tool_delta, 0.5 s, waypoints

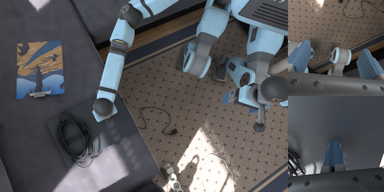R -81 894 164, -2 100 -2, 87 3 50, 0. L 426 625 170, 0 100 0, -96 0 28, 94. Camera 941, 11 95 29, 99 -11 0

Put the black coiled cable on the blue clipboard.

R563421468531494485500 L500500500
